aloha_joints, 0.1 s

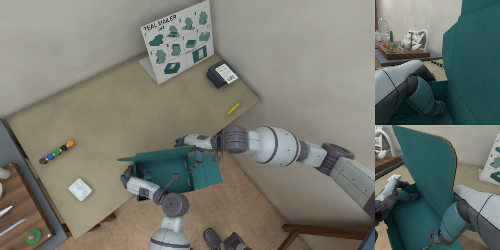R joints 30 41 -40 119 40 -66 54, 545 -70 103, -19 42 -89, 98 11 -16, 73, tips 22 21 153, 30 119 156, 6 108 154. L joints 20 25 -45 105 -38 -72 126, 652 113 35, 69 -23 -69, -49 -84 -21, 22, tips 22 -31 154, 30 -71 155, 6 -74 154. Torso joints 552. Base. Camera 456 173 950, 22 -37 -90, -62 -76 16
[0.357, 0.434, -0.785, 1.837, -0.657, -1.258, 2.207, 0.18, 0.022, -0.031, 0.154, 0.030, -0.071, 0.155, 0.006, -0.074, 0.154, 0.531, 0.719, -0.703, 2.068, 0.706, -1.154, 0.943, 0.61, 0.022, 0.021, 0.153, 0.030, 0.119, 0.156, 0.006, 0.108, 0.154, 0.552, 0.000, 0.000, 0.000]

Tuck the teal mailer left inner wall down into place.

[0.359, 0.434, -0.783, 1.837, -0.655, -1.258, 2.205, 0.13, 0.022, -0.032, 0.153, 0.030, -0.067, 0.155, 0.006, -0.069, 0.154, 0.534, 0.718, -0.707, 2.060, 0.717, -1.154, 0.933, 0.58, 0.022, 0.023, 0.153, 0.030, 0.117, 0.156, 0.006, 0.108, 0.154, 0.552, 0.000, 0.000, 0.000]
